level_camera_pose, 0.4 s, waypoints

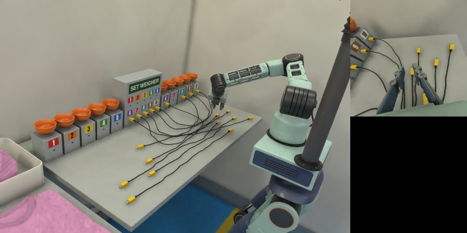R 315 626 1529, 21 71 67, 95 1 -30, 28. Camera 1518, 5 42 90, 99 -11 0
R579657632521571567595501470028

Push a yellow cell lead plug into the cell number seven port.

R581660633521571567595500470028
